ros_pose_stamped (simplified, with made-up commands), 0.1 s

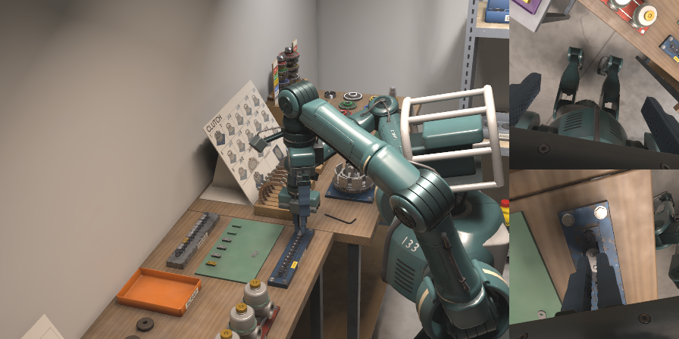R 314 -403 52, 0 -1 -100, -92 38 0, 8. L 348 53 441, 0 0 -100, 0 -100 0, 110. Base. Camera 448 1205 1140, -1 -88 -48, -100 4 -6
right_pose: {position: {x: 0.3145, y: -0.4031, z: 0.0523}, orientation: {x: 0.555, y: -0.832, z: 0.001, w: 0.003}}
right_gripper: {position: 0.0078}
left_pose: {position: {x: 0.3483, y: 0.0531, z: 0.4410}, orientation: {x: 1.000, y: 0.000, z: 0.000, w: 0.000}}
left_gripper: {position: 0.1100}
base: {forward: 0.0000, left: 0.0000, turn_left: 0.000}

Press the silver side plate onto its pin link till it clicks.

right_pose: {position: {x: 0.3145, y: -0.4031, z: 0.0488}, orientation: {x: 0.555, y: -0.832, z: 0.001, w: 0.003}}
right_gripper: {position: 0.0089}
base: {forward: -0.0002, left: -0.0001, turn_left: 0.000}
